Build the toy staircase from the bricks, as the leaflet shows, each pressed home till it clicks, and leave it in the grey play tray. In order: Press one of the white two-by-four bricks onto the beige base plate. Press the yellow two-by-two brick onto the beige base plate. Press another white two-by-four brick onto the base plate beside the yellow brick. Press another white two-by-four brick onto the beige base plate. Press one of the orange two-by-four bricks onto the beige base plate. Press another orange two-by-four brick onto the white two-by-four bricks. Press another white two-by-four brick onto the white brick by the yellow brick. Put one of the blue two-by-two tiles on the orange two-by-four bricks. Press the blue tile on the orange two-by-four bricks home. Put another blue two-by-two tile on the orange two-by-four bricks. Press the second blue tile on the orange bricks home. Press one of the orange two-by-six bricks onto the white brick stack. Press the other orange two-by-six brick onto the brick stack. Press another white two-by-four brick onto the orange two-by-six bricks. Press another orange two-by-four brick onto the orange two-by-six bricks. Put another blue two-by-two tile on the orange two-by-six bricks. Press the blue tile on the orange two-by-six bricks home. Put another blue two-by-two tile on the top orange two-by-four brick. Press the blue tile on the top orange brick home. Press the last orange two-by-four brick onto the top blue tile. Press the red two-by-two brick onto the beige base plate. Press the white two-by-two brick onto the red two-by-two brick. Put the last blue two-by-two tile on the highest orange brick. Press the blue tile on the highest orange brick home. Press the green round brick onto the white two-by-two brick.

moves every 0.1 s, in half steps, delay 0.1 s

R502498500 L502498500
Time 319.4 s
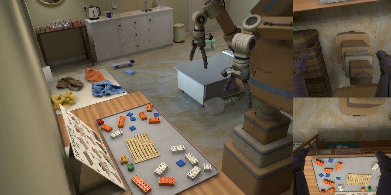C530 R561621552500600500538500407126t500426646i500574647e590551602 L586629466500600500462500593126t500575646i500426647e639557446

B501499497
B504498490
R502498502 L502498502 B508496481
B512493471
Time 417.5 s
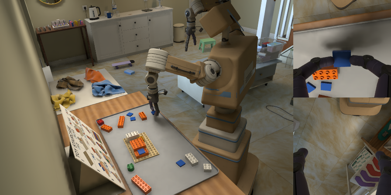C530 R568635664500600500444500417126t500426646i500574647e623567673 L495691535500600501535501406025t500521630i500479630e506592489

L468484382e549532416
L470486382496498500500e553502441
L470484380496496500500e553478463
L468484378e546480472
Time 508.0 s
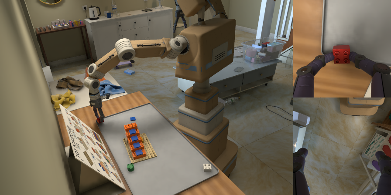C530 R555615717500600500432500427126t500426646i500574647e611548716 L416689531500600500561500421025t500520645i500479646e467590538

L569432438500510500500e552436452
L584444425500510498500e562440451
L590450418500510498500e566444454
L588454420500510498500e563448467
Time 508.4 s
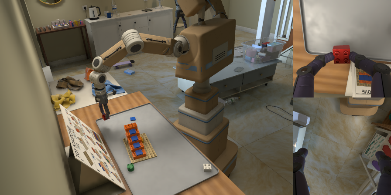C530 R555615717500600500432500427126t500426646i500574647e611548716 L429678519499600500556501417025t500520645i500479646e477579529

L590454418498512498500
L590454418498512498500
L588458420500510498500
L590464418500512498500
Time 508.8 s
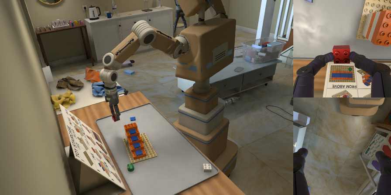C530 R555615717500600500432500427126t500426646i500574647e610547716 L447669501500600500549500413025t500520645i500479646e492568522

L589478416500512498500
L591490414500512500500
L588508418500510500500
L588522418498510498500
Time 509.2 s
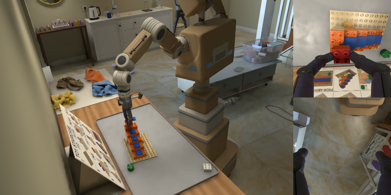C530 R555615717500600500432500427126t500426646i500574647e610547716 L466666483499600501541501409025t500520645i500479646e504564518

L582538425498510498500
L573546432498510500500
L560546445498508500500
L547542458498506500500
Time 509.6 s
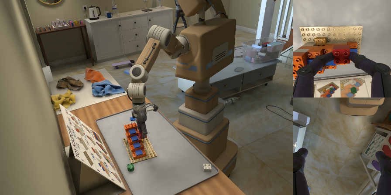C530 R555615717500600500432500427126t500426646i500574647e610548716 L483675467500600501534501406025t500520645i500479646e509571511

L528534476
L513524491
L506512498
hold
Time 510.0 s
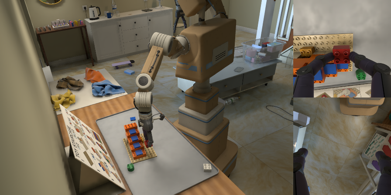C530 R555615717500600500432500427126t500426646i500574647e610548716 L488682463500600500532500405025t500520645i500479646e511578507

hold
hold
L500510500502500500500
L498526500504500502500
L498538500
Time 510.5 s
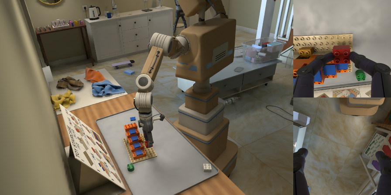C530 R555615717500600500432500427126t500426646i500574647e610547716 L487683463500600500532500405025t500520645i500479646e511579507

L500540502
L502532500
L502522500
hold
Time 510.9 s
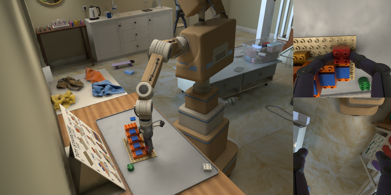C530 R555615717500600500432500427126t500426646i500574647e610548716 L487692463499600502532502405025t500520645i500479646e510587505

hold
L502498500
hold
hold
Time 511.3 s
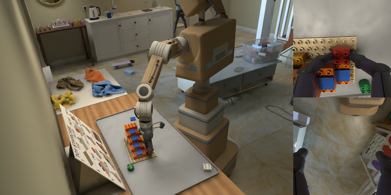C530 R555615717500600500432500427126t500426646i500574647e610548716 L487693463499600502532502405025t500520645i500479646e510587505

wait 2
L502498500
L502500500
L502502502
L504506500
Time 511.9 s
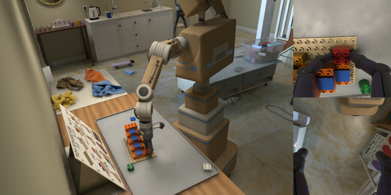C530 R555615717500600500432500427126t500426646i500574647e610548716 L487693463499600502532502405025t500520645i500479646e509587505

L504510500
L502514502
L502518502t500476489i500539479
hold
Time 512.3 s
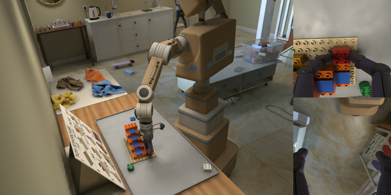C530 R555615717500600500432500427126t500426646i500574647e610547716 L487695463499600501532502405025t500520645i500479646e509589504

hold
L502504502
L502498502
L502496502
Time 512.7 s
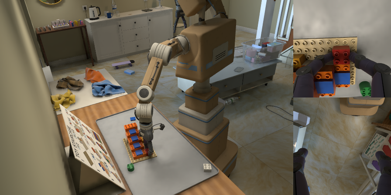C530 R555615717500600500432500427126t500426646i500574647e610547716 L487695463499600501532502405025t500520645i500478646e509589504

hold
hold
Lt500481492i500530487
L504496500t500493498i500511497
L504494500t500501500i500499500
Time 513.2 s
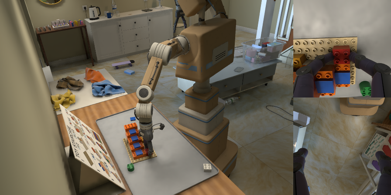C530 R555615717500600500432500427126t500426646i500574647e610547716 L487695463499600502532502405025t500520645i500478646e509588504

L502492500t500503500i500497500
L502478502498500500500t500505500i500496500
L502458502496500498500t500509500i500492500
L504428500t500508500i500494500
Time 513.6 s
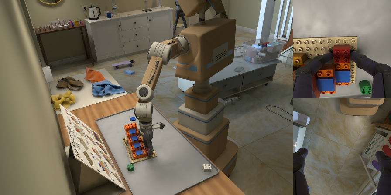C530 R555615717500600500432500427126t500426646i500574647e610548716 L487693463499600501532501405032t500524645i500475646e510587505

L502406500
L502408500
L502422500t500500501
L502442500
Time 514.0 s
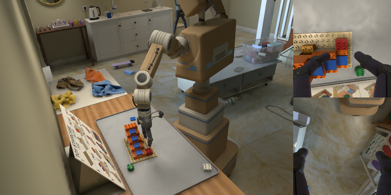C530 R555615717500600500432500427126t500426646i500574647e610547716 L487676463500600499532499405045t500531645i500470646e511574509

L502464502
L502482502
L502492500
hold
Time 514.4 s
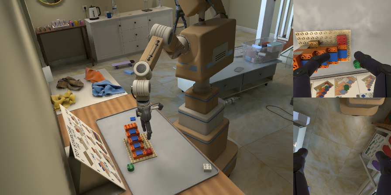C530 R555615717500600500432500427126t500426646i500574647e610547716 L487668463500600500532500405045t500531646i500469646e512570511

hold
hold
hold
B497502502
B487506508
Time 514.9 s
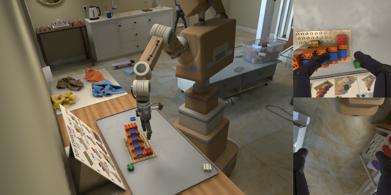C530 R555615717500600500432500427126t500426646i500574647e610547716 L487668463500600500532500405045t500531646i500469646e512570511

B475512516
B464517524
B456520529
B453522530
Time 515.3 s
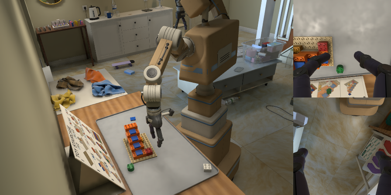C530 R555615703500600500436500423126t500426646i500574647e610547707 L501668445500600500537500407045t500531646i500469646e521570498

B456521528
B462517525
B473512518
B486507509
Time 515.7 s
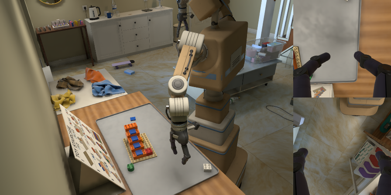C530 R556614682500600500442500419126t500426646i500574647e610548691 L522668421500600500544500410045t500531646i500469646e539569475

hold
hold
hold
hold
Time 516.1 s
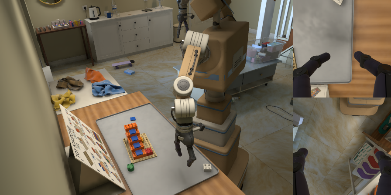C530 R556615681500600500443500418126t500426646i500574647e611548687 L525667419500600500545500411045t500531646i500469646e543569471

hold
hold
hold
L515506509500508500500t500502500i500498500
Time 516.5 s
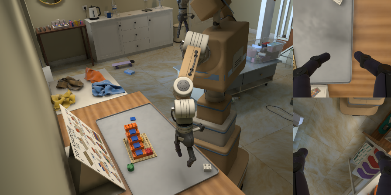C530 R556615680500600500443500418126t500426646i500574647e611547687 L525668419500600500545500411045t500531646i500469646e542570471

L531518515500516500500
L554534528500530500500
L571548538500542502500
L582556545500548502500
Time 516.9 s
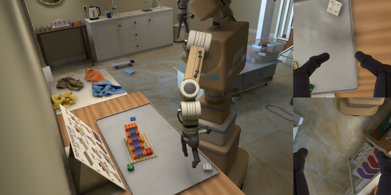C530 R556615680500600500443500418126t500426646i500574647e611547687 L533674423500600500529500404048t500533646i500468646e545569471

L582556545500548500500
L571548538500540500500
L557542529500532500500
L538532519500522498500
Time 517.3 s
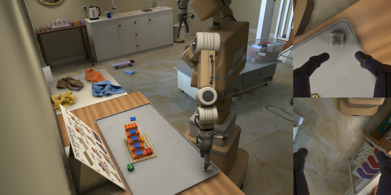C530 R556615680500600500443500418126t500426646i500574647e610547687 L548686432499600500498500400049t500533646i500468646e553570470

L519520510500512498500
L508510505
hold
hold
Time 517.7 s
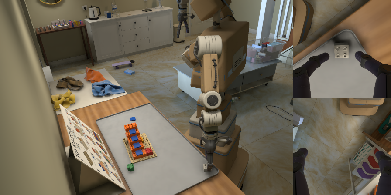C530 R556615680500600500443500418126t500426646i500574647e610547687 L552690434500600500489500401049t500533646i500468646e554573468

hold
L500512502
L500528502
L500528500
L502516500
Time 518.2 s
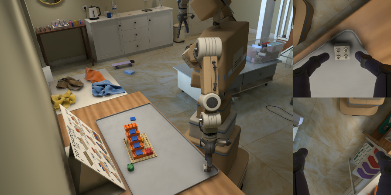C530 R556615680500600500443500418126t500426646i500574647e610547687 L552693434500600501490501401049t500533646i500468646e554575467

L502506502
hold
hold
hold
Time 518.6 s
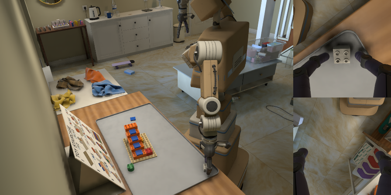C530 R556615680500600500443500418126t500426646i500574647e610547687 L552696434500600500490500401049t500533646i500468646e554577466

hold
hold
L502498498
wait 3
Lt500487500i500512500
hold
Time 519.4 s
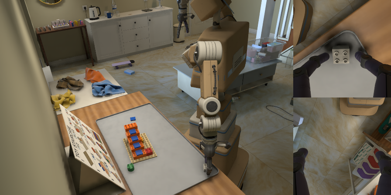C530 R556615680500600500443500418126t500426646i500574647e610547687 L552696434500600500490500401049t500533646i500468646e554578466

Lt500487499i500512500
Li500505500
Lt500494498i500508498
Lt500484493i500524490
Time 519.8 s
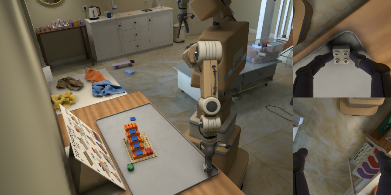C530 R556615680500600500443500418126t500426646i500574647e610547687 L552696434500600500490500401028t500521646i500476647e554578466

L504498502t500474488i500537481
Lt500473487i500540479
L502488502t500473487i500540479
L500472500
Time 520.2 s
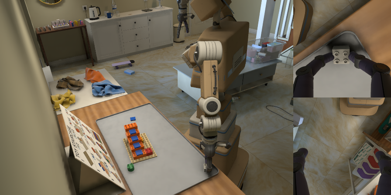C530 R556615680500600500443500418126t500426646i500574647e610547687 L552696434500600500490500401025t500519646i500478646e554578466

L483456509500498502500
L452444522500492502500
L423452535500484500500
L401470544500480500500
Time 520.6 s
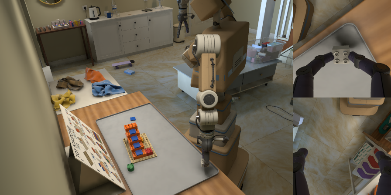C530 R556615680500600500443500418126t500426646i500574647e611547687 L547688436500600500492500400025t500519645i500478646e552570470

L394484549500480500500
L392488549502480502500
L392488551502478502500
L390486551500478502500
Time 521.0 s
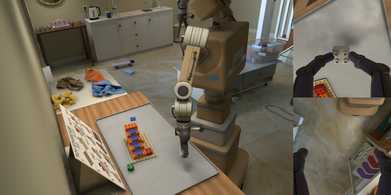C530 R556615680500600500443500418126t500426646i500574647e610547687 L524683446500600500507500400025t500519645i500478646e542565473

L392486549500478500500
L396488547502480500500
L407490542500482502500
L425494534500486502500
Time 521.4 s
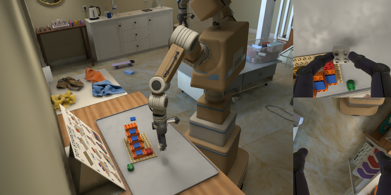C530 R556615681500600500443500418126t500426646i500574647e611547687 L501681456501600500523500403025t500519645i500478646e531566475

L448500524500490502500
L469506515500494502500
L487508509500496502500
L496502502
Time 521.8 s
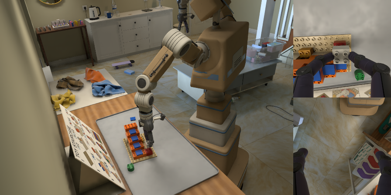C530 R556615680500600500443500418126t500426646i500574647e611547687 L488682462501600500531500405025t500519645i500478646e525569476

hold
hold
hold
L502504500502500502500
